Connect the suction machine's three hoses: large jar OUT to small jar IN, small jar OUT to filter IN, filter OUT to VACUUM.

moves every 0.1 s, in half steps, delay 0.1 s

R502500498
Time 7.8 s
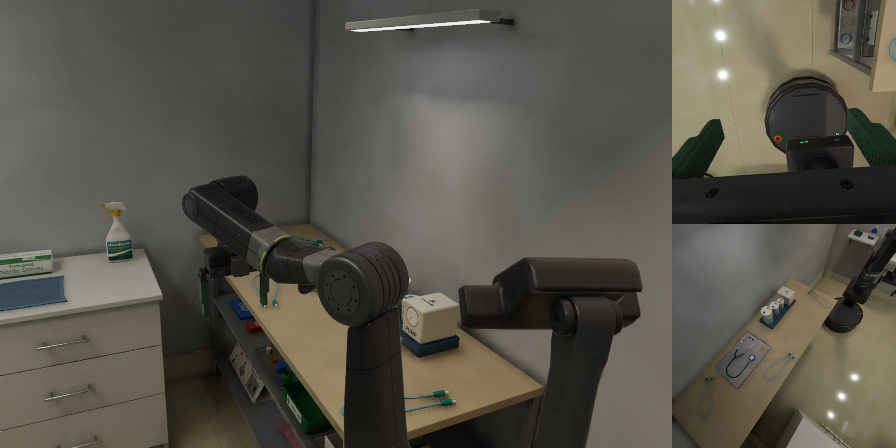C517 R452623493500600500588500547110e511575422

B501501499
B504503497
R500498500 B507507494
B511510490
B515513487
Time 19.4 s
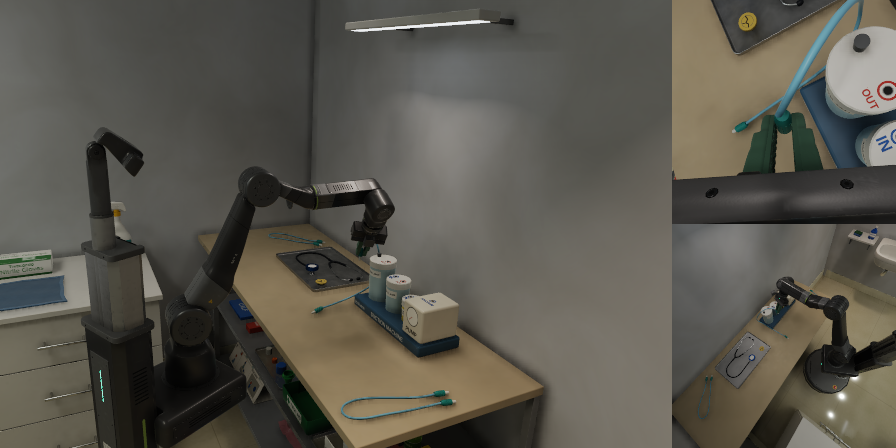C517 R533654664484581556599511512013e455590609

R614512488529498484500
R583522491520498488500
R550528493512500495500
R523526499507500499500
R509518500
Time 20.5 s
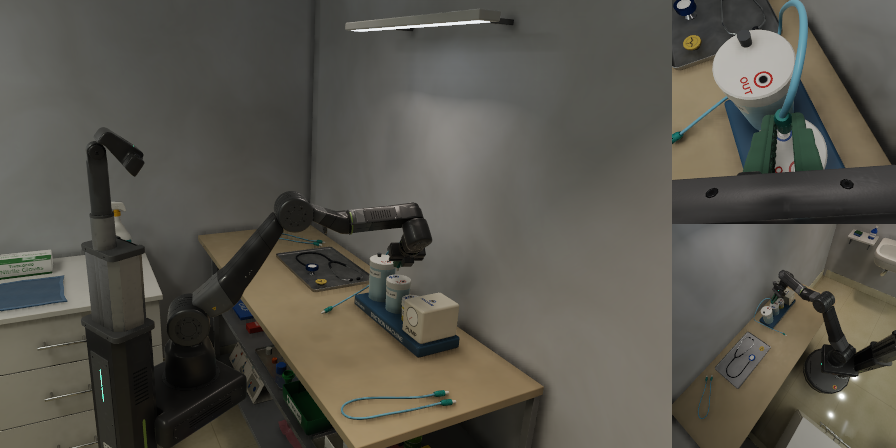C517 R557661661489569572599500515013e472602607

R495498502
R495498502502500501500
hold
hold
hold
R495506502
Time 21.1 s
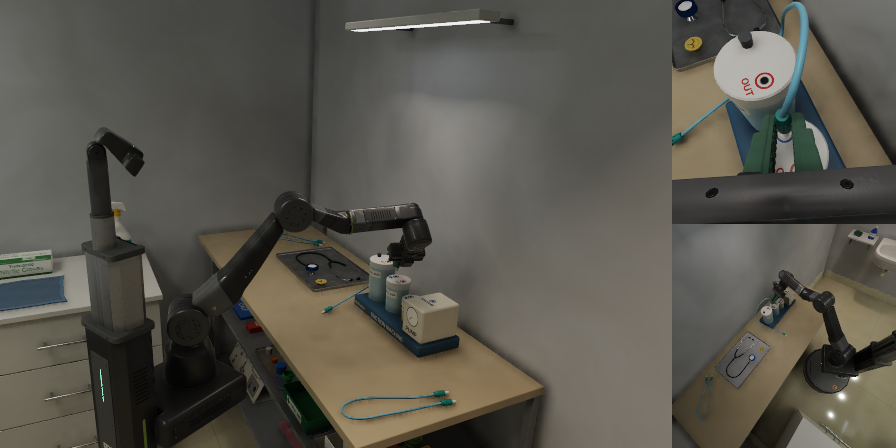C517 R557661661489568572599500515013e472602607

R492516502
R495520502503500499500
R496518500
R498518499
R497518501
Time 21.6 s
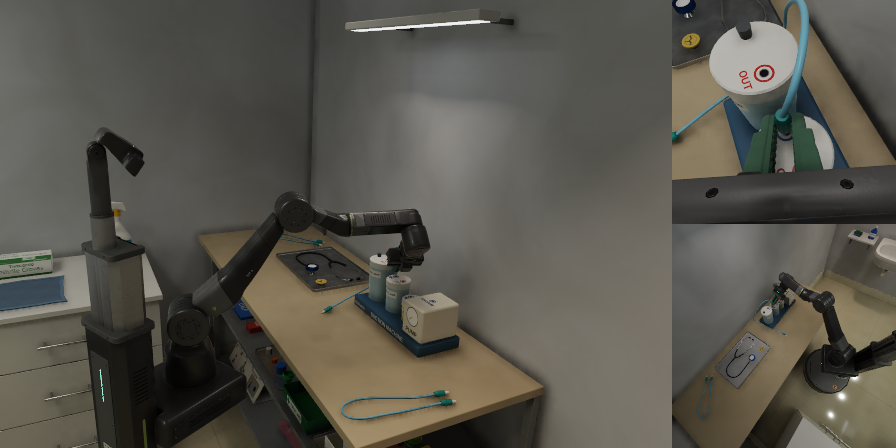C517 R557667662489567573599500515013e472603607

R497516501
R497516498
R497522498
R498526499497500501500
R498526499
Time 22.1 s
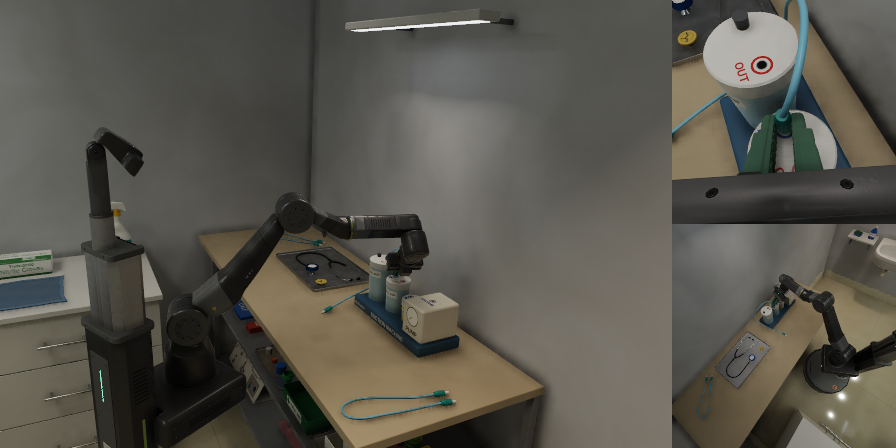C517 R556669662489566574599499515013e473603607

R498530499
R498532499
R497532501
R497532501
hold
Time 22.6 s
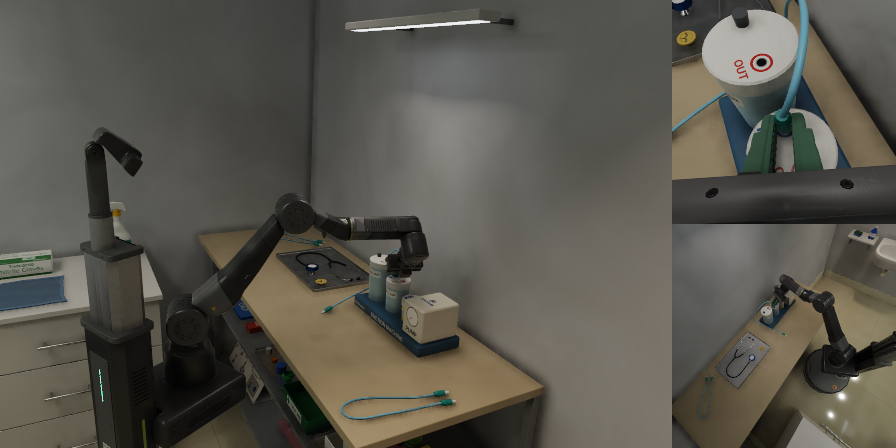C517 R557670662490566575599499515013e473604607

hold
R498514499
R498502499
R497496498
R497494498
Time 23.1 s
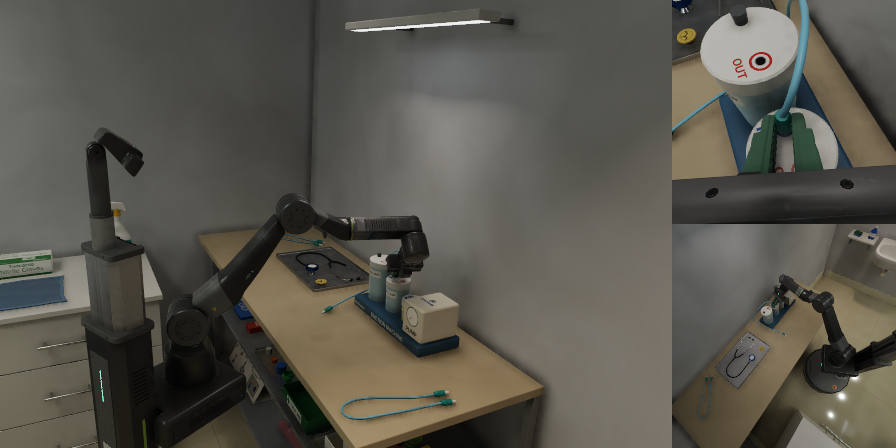C517 R557670662489567573599500515013e473604608

R497492498
hold
hold
R497496498
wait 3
R497496498500500500510
R497496498500500500506
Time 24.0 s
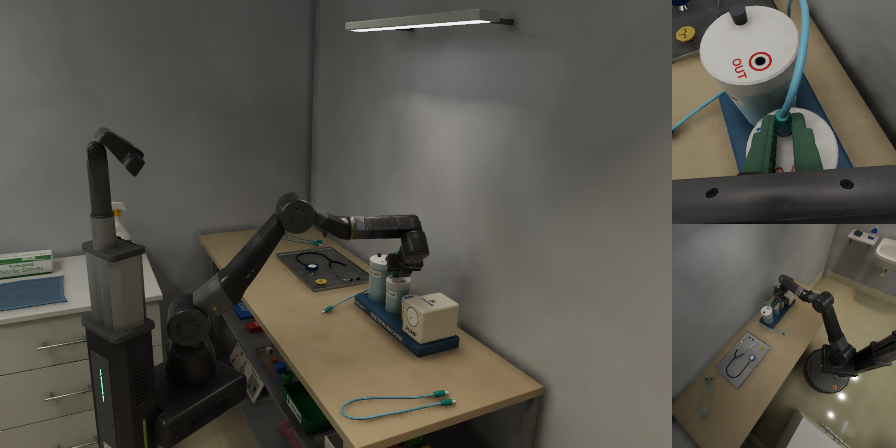C517 R557670662489568573599500515013e473603608

hold
hold
R497494496
R496480486
R485466478496502503500
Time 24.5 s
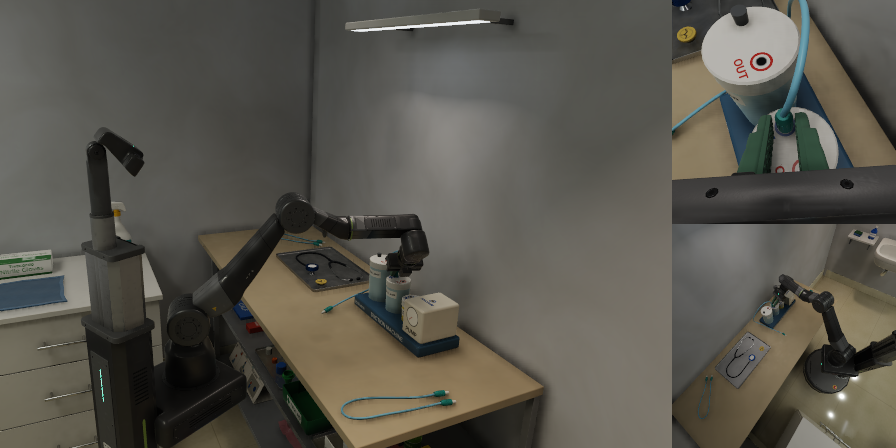C517 R556669661489568573599500515019e472603607

R461462480487508511500
R437470490471516520515
R420488504449528534500
R414500514433542538500
R416506520424552533500
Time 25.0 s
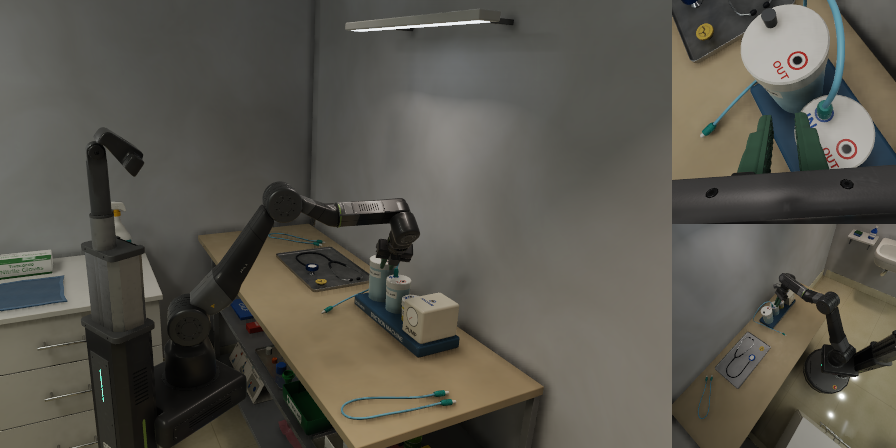C517 R540663659484586548597523490019e459594612

R419506519421554523500
R422506521423554510500
R428504519434548500500
R440502517451534493500
R457502512467522493500
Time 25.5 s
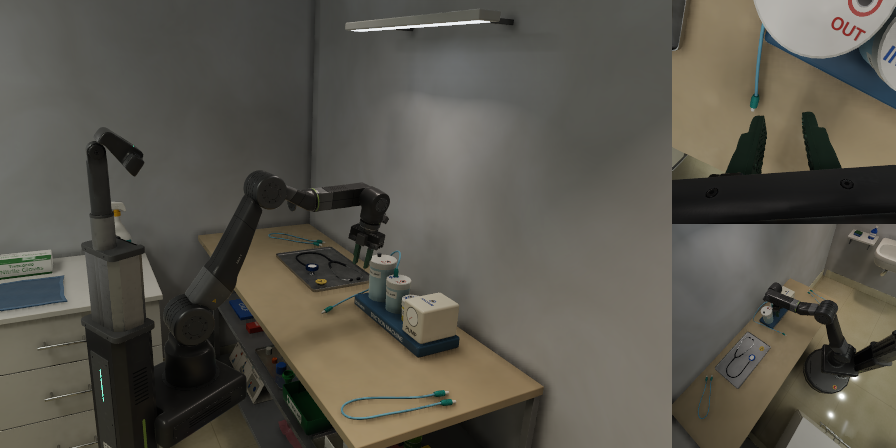C517 R522664664487599499579510439034e447591625

R470502509481512497500
R482502504491504500500
hold
hold
hold
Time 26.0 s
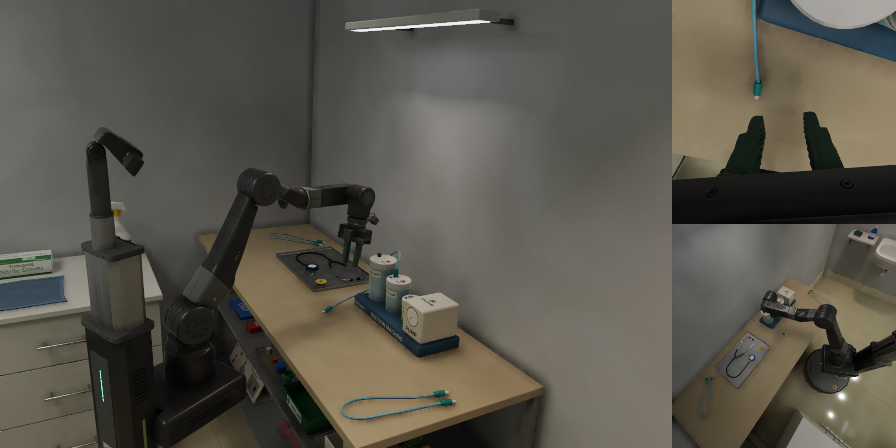C517 R517665666488599487574500433034e445590628

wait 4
R491514500498504503496
R482532499494510506500
R470558500490518510500
R460580498487524516500
R451598498485528519500
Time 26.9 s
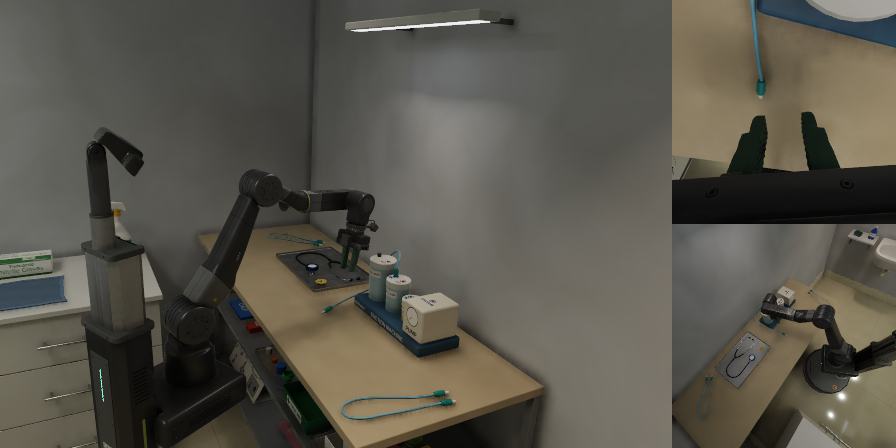C517 R513674666481597483567501426030e447593631

R446604498485528519500
R451602498490520515500
R461594497492512510500
R472572496
R483548497500502500500
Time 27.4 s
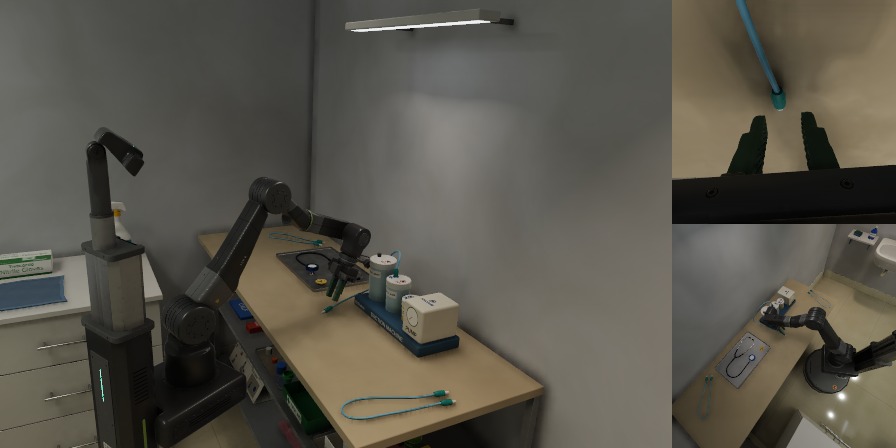C517 R500703665464591478552500415030e453600638

R492526498
R497516498
hold
hold
R498498499
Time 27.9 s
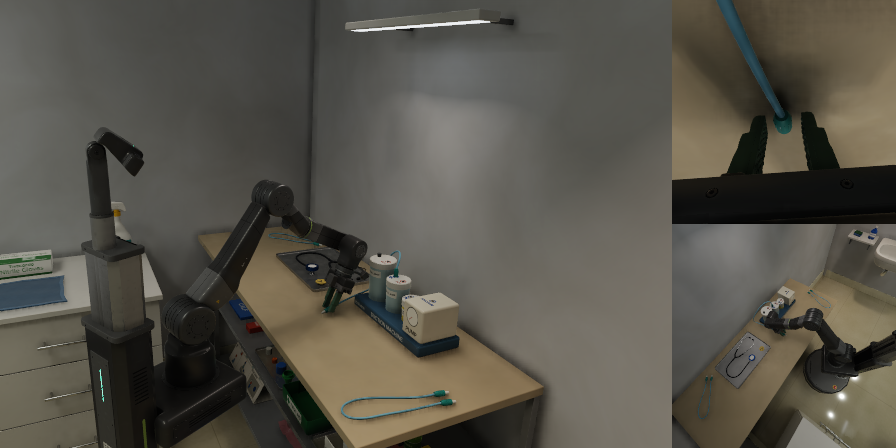C517 R500707665465591479552500414030e454601639

hold
R498498499500500500470
hold
hold
hold
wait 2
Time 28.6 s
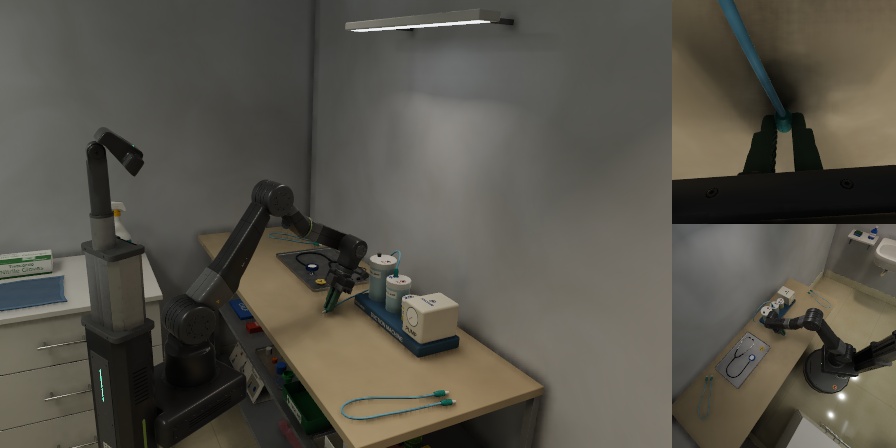C517 R500707665465591479552500414011e454601639

R498496499
R500480500
R506460501501500498500
R519432503511500488500
R532406504525500475500
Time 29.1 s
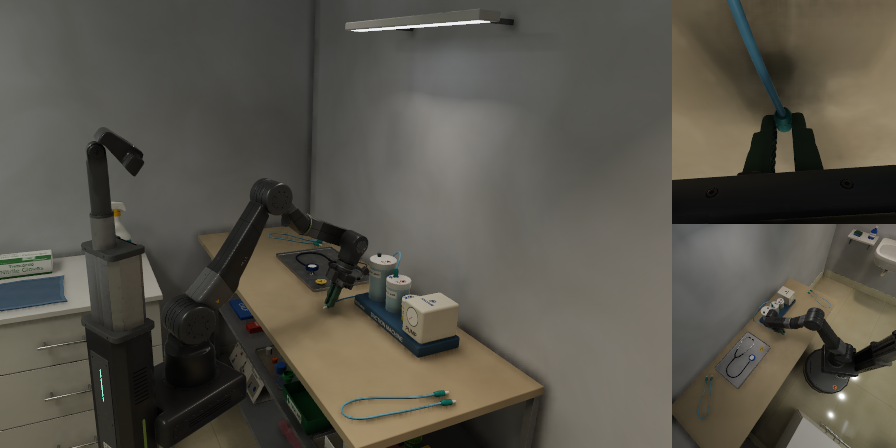C517 R502699666468593482552501414013e451598635

R547388506541498459500
R559380510550496447500
R564376513550494439500
R570378514549492436500
R578384516546492434500
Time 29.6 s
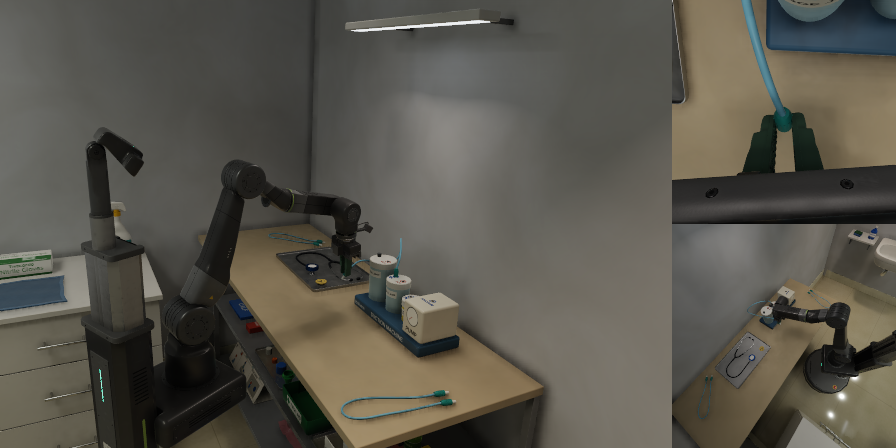C517 R520664669520594527560510421013e431580614

R590396515540496435500
R603424516531500444500
R609456517521502454500
R594488516513502468500
R569504511508502482500
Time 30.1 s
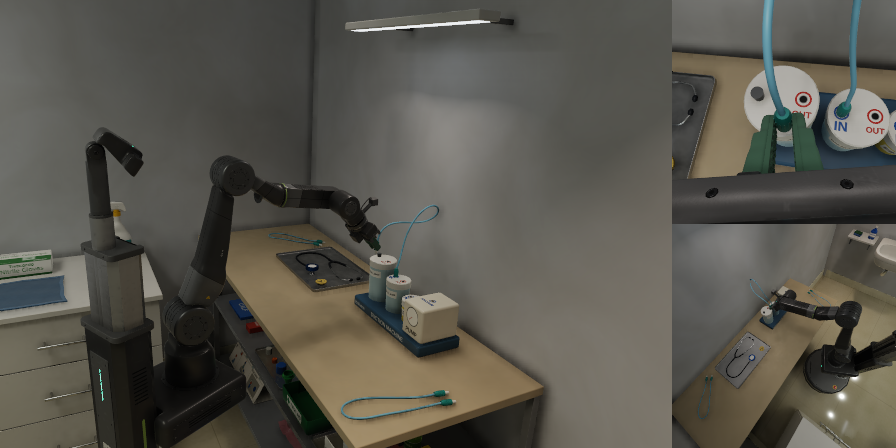C517 R544650673554571545563502422013e431580611

R542510507504502489500
R522508505
R508504502
hold
hold
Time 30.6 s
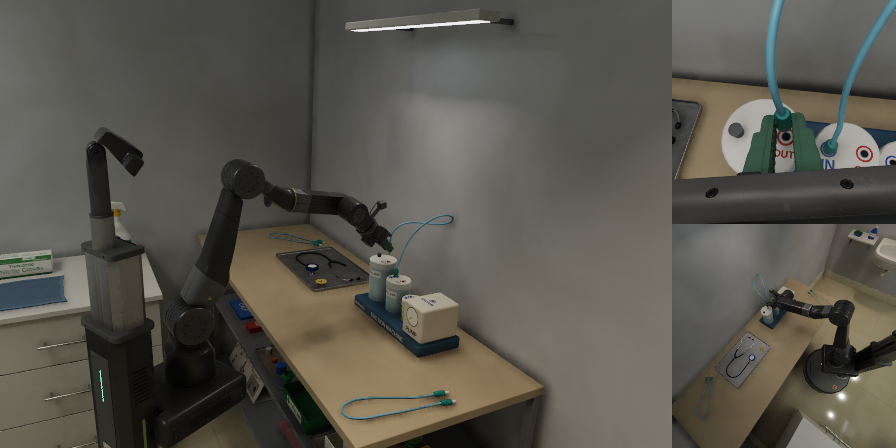C517 R551652674557568546562500422013e436582613

hold
hold
R497510498
R497522498498500499500
R497526498
R496520500
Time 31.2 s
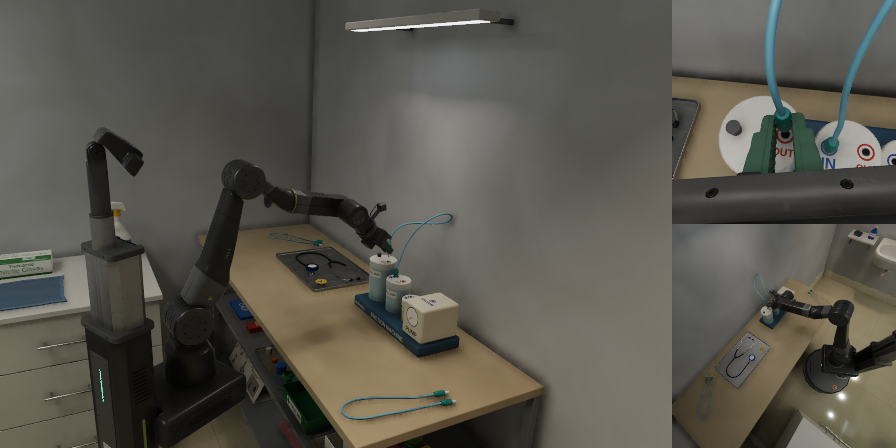C517 R550655674558568545562499422013e437582614

R497516501
R498516499
R498518499
R497518498
R498524499
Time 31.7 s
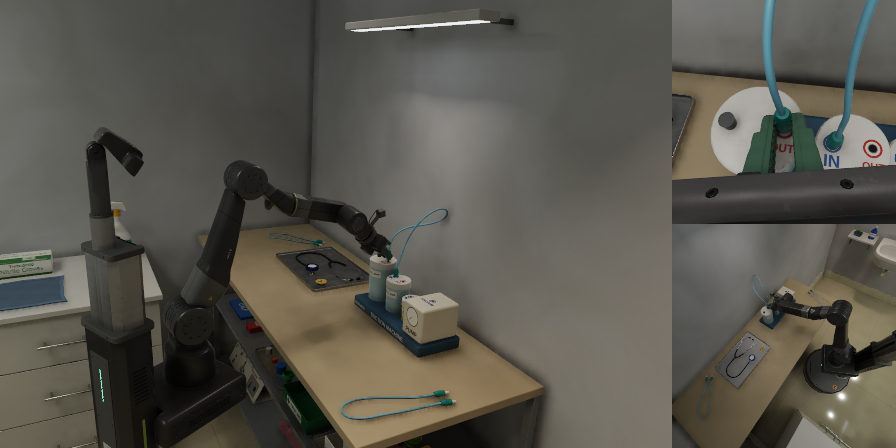C517 R550660674558567546562499422013e438583614

R498526499
R498530499
R498534499
R498530499
hold
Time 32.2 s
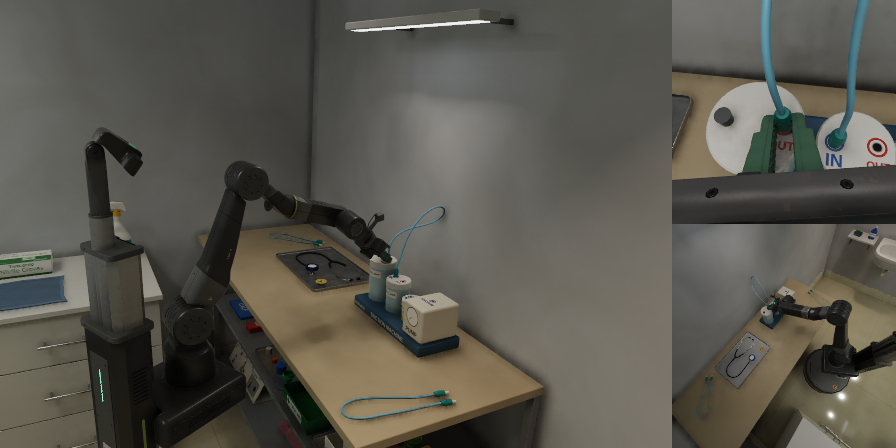C517 R550662674559565547562499422013e438583615

R498532499
hold
hold
R498516499
R498504499
R498498499
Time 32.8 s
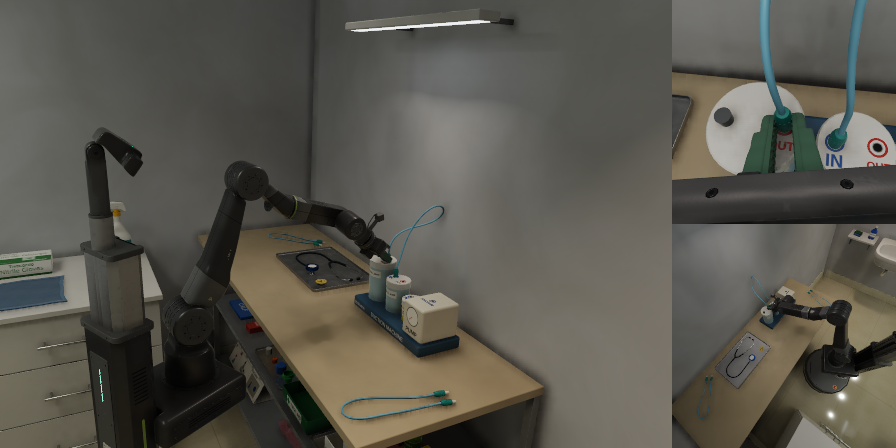C517 R550662674558567546562499422013e438583615

R498494499
hold
hold
R497494498500500500510
R497494498500500500506
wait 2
